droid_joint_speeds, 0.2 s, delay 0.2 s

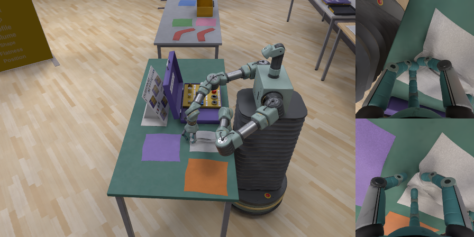R joints 87 -16 -110 53 -107 86 43, 525 148 15, 4 0 -100, -100 0 -4, 37, tips 0 -26 146, 22 12 146, -25 13 146. L joints 71 39 -93 139 -146 111 124, 300 147 12, -3 0 -100, 50 86 -2, 4, tips 0 14 143, -2 0 137, -9 -11 144. Torso joints 331. Base. Camera 475 1465 1354, 8 -75 -66, -100 -7 -4

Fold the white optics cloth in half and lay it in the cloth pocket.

[0.00, 0.00, 0.00, 0.01, 0.00, 0.00, 0.00, 0.71, 0.000, 0.000, 0.000, -0.006, -0.003, -0.002, 0.000, 0.000, 0.000, 0.00, 0.00, 0.00, 0.00, 0.00, 0.00, 0.00, 0.61, 0.000, -0.009, -0.008, 0.000, 0.000, 0.000, -0.021, -0.001, 0.003, 0.000, 0.000, 0.000, 0.00]
